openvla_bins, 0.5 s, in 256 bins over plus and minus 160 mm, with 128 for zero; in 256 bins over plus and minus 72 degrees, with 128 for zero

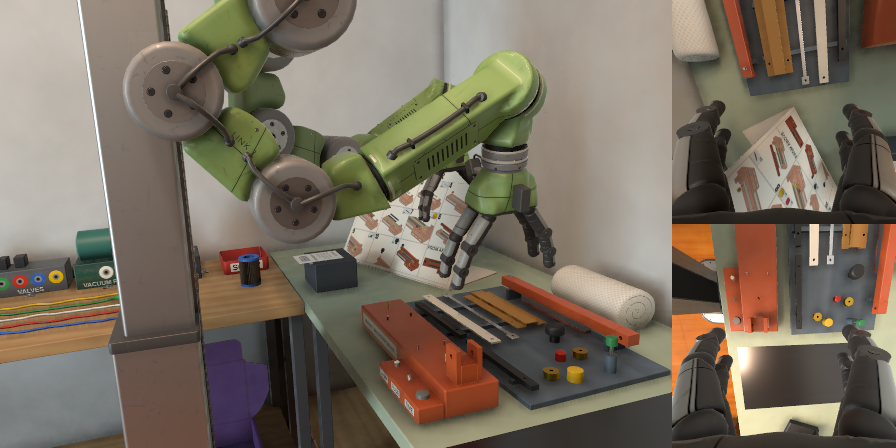R 233 58 819, 7 91 42, 95 -19 26, 126, tips 18 -74 147, 18 74 147, -18 74 147, -18 -74 147. L 272 -32 1297, 17 98 12, -98 18 -9, 126, tips 18 74 147, 18 -74 147, -18 -74 147, -18 74 147. Base. Camera 472, -6 -97 -22

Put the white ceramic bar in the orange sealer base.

128 128 128 128 128 128 255 128 128 128 128 128 128 128 128 128 128 128 128 128 128 128 128 128 128 255 128 128 128 128 128 128 128 128 128 128 128 128 169 126 131
